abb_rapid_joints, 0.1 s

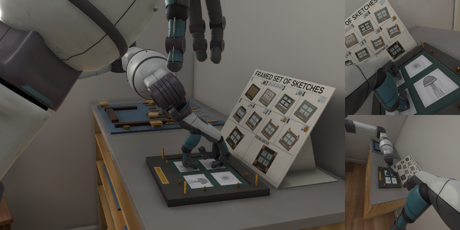R joints 142 93 -54 100 122 -107 -21, 438 -569 380, 0 0 -100, 71 71 0, 119, tips 21 -14 152, 30 130 154, 6 130 155. L joints 136 15 -99 110 62 -79 89, 670 -175 16, -4 2 -100, -98 18 4, 21, tips 24 -30 133, 25 -88 135, 8 -54 93. Torso joints 277. Base. Camera 191 -1079 427, 38 89 -24, 92 -39 0
T_ROB_R: MoveAbsJ [142.0,93.2,-53.9,100.3,121.6,-107.2,-20.9], vmax, fine, tool0;
T_ROB_R: g_MoveTo 119.0;
T_ROB_R: Set_thumb [21.3,-13.6,151.9];
T_ROB_R: Set_index [29.9,129.6,153.6];
T_ROB_R: Set_middle [5.8,130.3,154.5];
T_ROB_L: MoveAbsJ [136.1,15.0,-98.8,110.3,61.9,-79.3,89.4], vmax, fine, tool0;
T_ROB_L: g_MoveTo 20.8;
T_ROB_L: Set_thumb [24.4,-30.0,133.4];
T_ROB_L: Set_index [24.9,-88.3,135.1];
T_ROB_L: Set_middle [8.4,-54.1,92.6];
Set_torso [276.9];
Set_base [0.0,0.0,0.0];

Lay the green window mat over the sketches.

T_ROB_R: Set_thumb [21.2,-13.5,151.9];
T_ROB_R: Set_index [30.0,129.5,153.6];
T_ROB_R: Set_middle [5.7,130.2,154.5];
T_ROB_L: MoveAbsJ [136.1,15.0,-98.9,110.2,62.0,-79.3,89.4], vmax, fine, tool0;
T_ROB_L: g_MoveTo 19.8;
T_ROB_L: Set_thumb [24.5,-29.9,133.4];
T_ROB_L: Set_index [24.9,-85.8,136.1];
T_ROB_L: Set_middle [8.4,-54.2,92.3];
